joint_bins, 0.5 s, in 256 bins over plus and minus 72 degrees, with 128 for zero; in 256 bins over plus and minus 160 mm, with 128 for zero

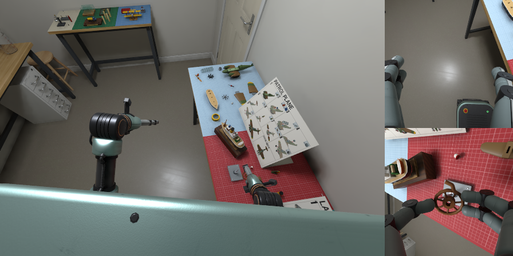R joints -42 -1 119 -3 -42 158, 315 -242 117, 58 -3 -82, -76 -39 -52, 35, tips 0 -28 130, 12 24 130, -12 25 130. L joints -10 5 136 0 -88 90, 458 258 319, 61 6 -79, -2 -100 -9, 126, tips 0 75 145, 12 -74 147, -12 -74 147. Torso joints 937. Base. Camera 116 2 863, 51 4 -86, 8 -100 0

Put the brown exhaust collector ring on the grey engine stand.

128 128 128 128 128 128 41 128 128 128 128 128 128 128 128 128 128 128 128 128 128 128 255 128 128 128 128 128 128 128 128 128 128 167 183 108
